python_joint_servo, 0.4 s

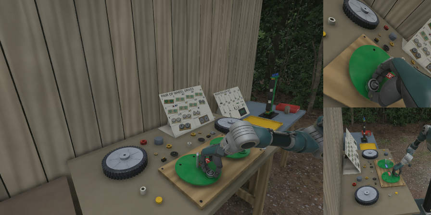R joints 14 27 -57 123 -5 -88 60, 390 -10 55, 0 0 -100, 100 2 0, 28, tips 16 22 124, 24 66 126, 6 64 124, -10 43 56, -22 42 51. Torso joints 780. Base. Camera 75 439 501, 77 -56 -31, -60 -80 -5
arm.servo_j([0.236, 0.472, -0.987, 2.146, -0.096, -1.532, 1.043])
arm.gripper.move(0.028)
arm.move_thumb(0.016, 0.022, 0.124)
arm.move_index(0.024, 0.066, 0.126)
arm.move_middle(0.006, 0.064, 0.124)
arm.move_ring(-0.010, 0.043, 0.056)
arm.move_little(-0.022, 0.042, 0.051)
torso.move(0.780)
base.move(0.000, 0.000, 0.000)

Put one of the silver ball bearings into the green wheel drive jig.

arm.servo_j([0.269, 0.475, -0.957, 2.214, -0.041, -1.602, 1.001])
arm.gripper.move(0.053)
arm.move_thumb(0.015, 0.013, 0.124)
arm.move_index(0.024, 0.080, 0.126)
arm.move_middle(0.006, 0.082, 0.125)
arm.move_ring(-0.010, 0.042, 0.060)
arm.move_little(-0.021, 0.040, 0.054)
